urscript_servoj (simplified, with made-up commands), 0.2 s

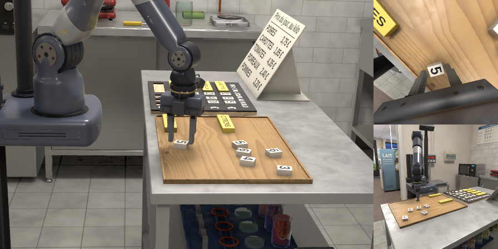R joints 27 37 105 0 39 -98, 400 -169 35, 0 0 -100, 95 -33 0, 46. Torso joints 534. Base. Camera 267 -1739 594, 9 95 -31, 100 -8 4
servoj([0.4635, 0.6390, 1.8292, 0.0060, 0.6720, -1.7066])
rq_move(149)
set_torso([0.534])
set_base([0.000, 0.000, 0.0000])

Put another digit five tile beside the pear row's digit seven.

servoj([0.4628, 0.6580, 1.8302, 0.0065, 0.6511, -1.7059])
set_base([0.000, 0.000, 0.0002])
